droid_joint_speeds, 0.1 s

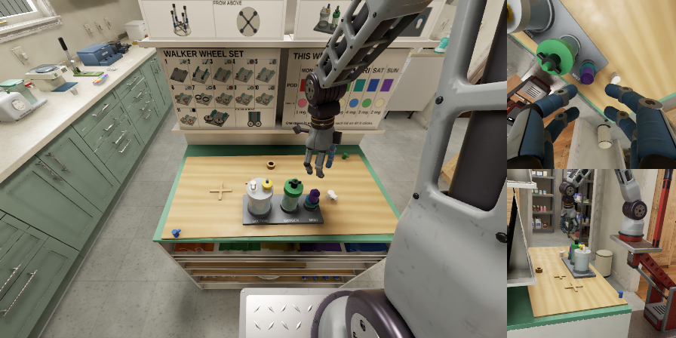R joints -2 23 120 -13 47 50, 620 -23 220, -15 -17 -97, 79 -62 -2, 38, tips 19 -27 147, 18 27 147, -18 26 146, -18 -27 146. Torso joints 546. Base. Head 0 47. Camera 206 190 657, 68 0 -73, 0 -100 0

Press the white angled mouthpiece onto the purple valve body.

[0.38, 0.52, -0.38, -0.13, 0.25, 0.58, 0.70, 0.000, 0.000, 0.000, 0.000, 0.000, 0.000, 0.000, 0.000, 0.000, 0.000, 0.000, 0.000, 0.000, 0.000, 0.000, 0.00, 0.00, 0.00]
